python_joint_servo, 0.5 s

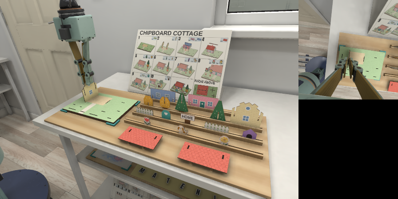R joints 45 28 132 -2 20 -43, 414 -387 112, -1 0 -100, 0 -100 0, 8. Torso joints 18. Base. Camera -94 -961 382, 77 43 -47, 46 -89 -6
arm.servo_j([0.782, 0.489, 2.309, -0.033, 0.347, -0.756])
arm.gripper.move(0.008)
torso.move(0.018)
base.move(0.000, 0.000, 0.000)

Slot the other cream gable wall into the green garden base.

arm.servo_j([0.845, 0.444, 2.175, -0.025, 0.531, -0.693])
arm.gripper.move(0.028)
